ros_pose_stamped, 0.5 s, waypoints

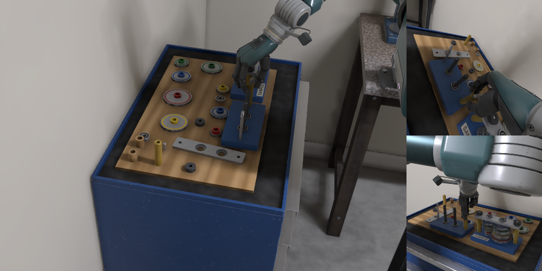R 421 -201 96, 1 1 -100, 83 56 1, 22, tips 15 28 125, 24 65 126, 6 66 126, -10 40 63, -22 40 55. Base. Camera 334 950 831, 14 -77 -62, -98 -21 3
pose: {position: {x: 0.4208, y: -0.2011, z: 0.0965}, orientation: {x: 0.468, y: 0.884, z: 0.006, w: 0.003}}
gripper: {position: 0.0222}
thumb: {thumb_x: 0.0154, thumb_y: 0.0283, thumb_z: 0.1248}
index: {index_x: 0.0241, index_y: 0.0655, index_z: 0.1257}
middle: {middle_x: 0.0064, middle_y: 0.0656, middle_z: 0.1259}
ring: {ring_x: -0.0098, ring_y: 0.0403, ring_z: 0.0629}
little: {little_x: -0.0221, little_y: 0.0395, little_z: 0.0555}
base: {forward: 0.0000, left: 0.0000, turn_left: 0.000}

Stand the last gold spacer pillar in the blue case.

pose: {position: {x: 0.4439, y: -0.1655, z: 0.1465}, orientation: {x: 0.468, y: 0.884, z: -0.001, w: 0.006}}
gripper: {position: 0.0253}
thumb: {thumb_x: 0.0154, thumb_y: 0.0261, thumb_z: 0.1248}
index: {index_x: 0.0241, index_y: 0.0665, index_z: 0.1257}
middle: {middle_x: 0.0064, middle_y: 0.0666, middle_z: 0.1259}
ring: {ring_x: -0.0098, ring_y: 0.0408, ring_z: 0.0640}
little: {little_x: -0.0215, little_y: 0.0395, little_z: 0.0587}
base: {forward: -0.0004, left: -0.0008, turn_left: 0.000}
